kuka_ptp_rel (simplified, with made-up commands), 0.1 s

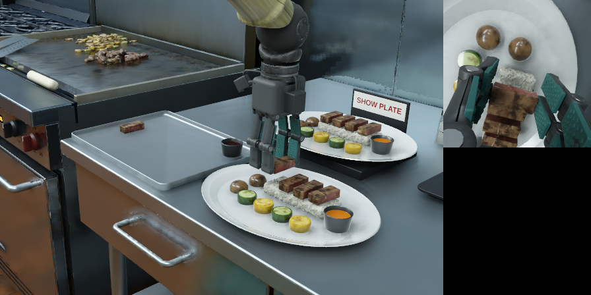R joints 104 34 32 65 -52 -54 -81, 905 -444 72, 0 0 -100, 100 5 0, 54. Torso joints 845. Camera 242 -1113 458, 58 72 -37, 78 -62 2

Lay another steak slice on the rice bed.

PTP_REL {A1 0.06, A2 0.01, A3 -0.03, A4 0.08, A5 -0.02, A6 0.03, A7 0.04}
GRIP(52.0)
